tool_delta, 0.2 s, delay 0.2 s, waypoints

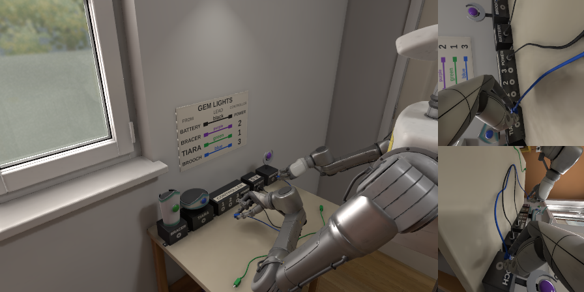R 303 721 1210, -60 59 54, -67 0 -74, 2, tips 16 38 134, 17 61 136, 7 49 67, -11 47 60. L 75 712 909, -80 60 -10, 13 1 -99, 1, tips 16 -38 134, 17 -61 136, 7 -49 67, -11 -47 60. Base. Camera 777, 0 41 91, 100 1 0

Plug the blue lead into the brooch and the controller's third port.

R500500500500500500498t502516495i503483494m500499500r500500500 L507486489514500511499t505466484i507534481m500500501r500501501 B500500500
